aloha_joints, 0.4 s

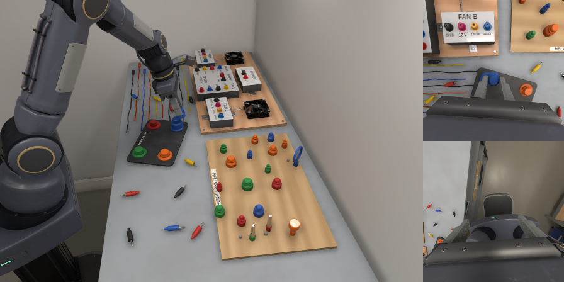R joints -61 23 -9 87 -9 87 55, 303 54 324, 0 0 -100, 0 -100 0, 110. L joints 95 12 -31 104 41 47 -84, -97 597 102, 11 22 -97, 91 -42 0, 25. Torso joints 533. Base. Camera 710 338 671, -70 32 -64, 44 90 -3
[1.657, 0.217, -0.539, 1.822, 0.723, 0.828, -1.467, 0.23, -1.071, 0.396, -0.153, 1.521, -0.149, 1.512, 0.951, 1.00, 0.533, 0.000, 0.000, 0.000]

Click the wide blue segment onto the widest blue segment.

[1.731, 0.262, -0.551, 1.802, 0.779, 0.862, -1.572, 0.00, -1.071, 0.396, -0.153, 1.521, -0.150, 1.512, 0.952, 1.00, 0.533, 0.000, 0.000, 0.000]
